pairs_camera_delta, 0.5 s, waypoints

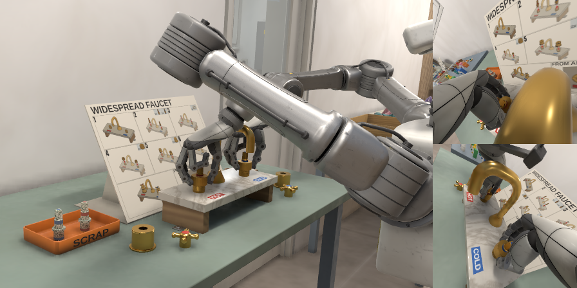R 77 55 1320, -6 98 21, -98 -1 -22, 33, tips 14 25 134, 26 74 136, 7 75 134, -11 44 62. L -41 82 1155, -6 98 21, 98 1 22, 32, tips 14 -25 134, 26 -74 135, 6 -74 135, -11 -43 65. Base. Camera 428, 5 -98 -21

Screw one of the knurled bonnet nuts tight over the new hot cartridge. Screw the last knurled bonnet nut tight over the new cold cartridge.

R: position x=+0 y=+0 z=-2 rotation rx=-2.1 ry=+31.8 rz=+6.4 grip=-15 thumb thumb_x=+0 thumb_y=+13 thumb_z=-3 index index_x=-1 index_y=-8 index_z=-2 middle middle_x=+0 middle_y=-2 middle_z=-1 ring ring_x=+0 ring_y=+3 ring_z=-2 | L: position x=+0 y=+0 z=-2 rotation rx=-1.9 ry=+32.1 rz=+6.3 grip=-15 thumb thumb_x=+1 thumb_y=-16 thumb_z=-4 index index_x=-1 index_y=+9 index_z=-2 middle middle_x=+0 middle_y=+10 middle_z=-3 ring ring_x=+0 ring_y=-1 ring_z=-4 | base forward=+0 left=+0 turn_left=+0.0
